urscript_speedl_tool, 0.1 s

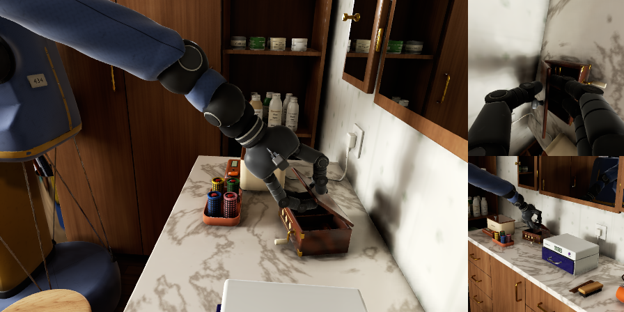R 169 311 575, 70 70 9, -70 71 -10, 10, tips 0 -18 175, 15 15 177, -15 14 177. Camera 1263, 1 37 93, 100 -2 0

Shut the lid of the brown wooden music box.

speedl(in_tool([-0.005, 0.049, 0.012, 0.00, 0.00, 0.00]), a=5)
rq_move(218)
set_thumb([0.000, 0.000, 0.000])
set_index([0.000, 0.000, 0.000])
set_middle([0.000, 0.000, 0.000])
